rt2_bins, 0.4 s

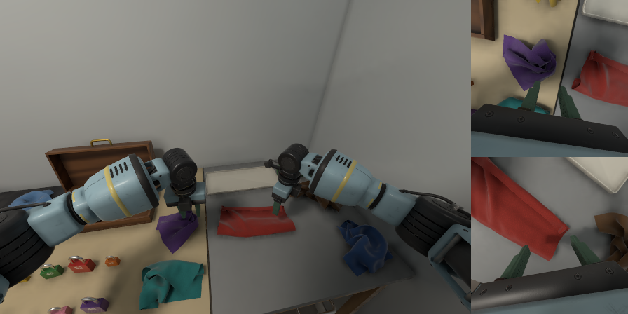R 571 -229 902, 6 1 -100, 72 -69 4, 80. L 547 88 928, 9 1 -100, 0 -100 -1, 36. Base. Head -7 34. Camera 163 -11 1402, 82 -10 -57, -12 -99 0

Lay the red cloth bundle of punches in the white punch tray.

0 119 153 124 127 133 175 70 128 128 128 128 128 128 171 128 128 128 128 128
